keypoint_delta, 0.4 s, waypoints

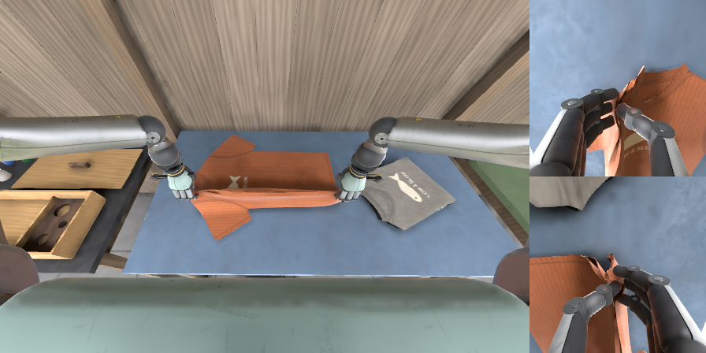R 308 618 344, 1 100 -1, -1 -1 -100, 1, tips 0 -4 141, 23 3 143, 0 15 147, -23 4 144. L -295 616 349, -1 100 0, 0 0 100, 3, tips 0 7 142, 23 -9 145, 0 -13 146, -23 -9 145. Base. Head 0 55. Camera 1540, 0 82 57, 100 0 0

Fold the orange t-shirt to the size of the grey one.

R500493504500500496500500505t500517490i500495498m500483493r500496497 L500493504500500496500500505t500483491i500508497m500514495r500508497 B500500500 E499500
